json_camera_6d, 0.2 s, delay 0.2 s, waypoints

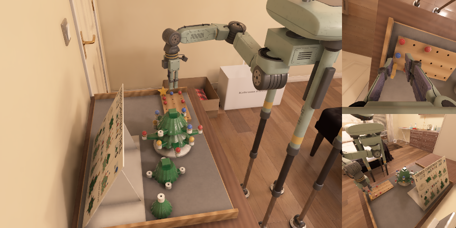R 4 -156 1339, 0 81 59, 42 53 -74, 30. Base. Camera 756, 0 -81 -59
{"arm": {"position": [0.004, -0.156, 1.339], "rotation": [0.909, -0.249, 0.336, 0.418, 0.532, -0.737], "gripper": 0.030}, "base": [0.000, 0.000, 0.000]}

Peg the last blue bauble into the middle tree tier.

{"arm": {"position": [0.002, -0.140, 1.356], "rotation": [0.890, -0.265, 0.370, 0.455, 0.525, -0.719], "gripper": 0.030}, "base": [0.000, 0.000, 0.000]}
